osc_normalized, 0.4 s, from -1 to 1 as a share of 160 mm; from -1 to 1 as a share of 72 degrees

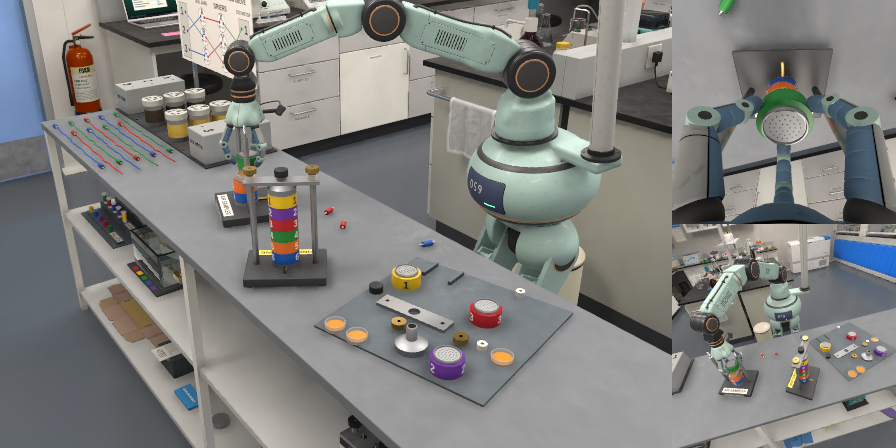R 612 -280 149, -1 0 -100, 68 74 0, 55, tips 0 -35 146, 31 18 146, -31 17 146. Base. Camera 1167 1334 783, -40 -81 -44, -89 45 -2

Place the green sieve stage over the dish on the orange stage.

[0.062, -0.032, -0.025, -0.001, -0.001, 0.010, 0.44, 0.000, 0.000, 0.000, 0.000, 0.000, 0.000, 0.000, 0.000, 0.000, 0.000, 0.000, 0.000]
